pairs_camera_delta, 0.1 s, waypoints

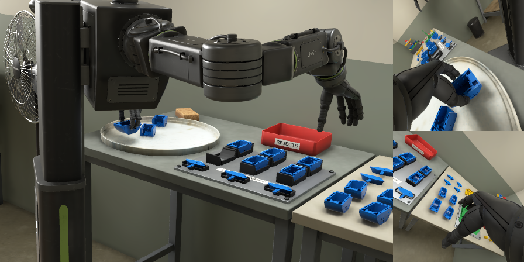R 299 -16 1212, -4 96 27, 73 -16 67, 81, tips 13 -10 103, 18 89 104, 3 90 105, -11 90 102, -24 88 86. L -225 -23 1835, -5 96 27, -71 -22 67, 41, tips 13 -11 105, 20 -65 105, 5 -65 105, -8 -34 49, -18 -33 44. Base. Camera 553, 4 -96 -27

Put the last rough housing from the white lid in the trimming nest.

R: position x=+1 y=+0 z=+0 rotation rx=+0.0 ry=+0.2 rz=+0.0 thumb thumb_x=+0 thumb_y=+0 thumb_z=+0 | L: position x=+55 y=-13 z=-12 rotation rx=-0.2 ry=-0.2 rz=-0.2 grip=-15 thumb thumb_x=+1 thumb_y=-15 thumb_z=-2 index index_x=+0 index_y=+8 index_z=-1 middle middle_x=+0 middle_y=+8 middle_z=-2 ring ring_x=+0 ring_y=-1 ring_z=-2 little little_x=+0 little_y=-1 little_z=-1 | base forward=+1 left=+0 turn_left=+0.0
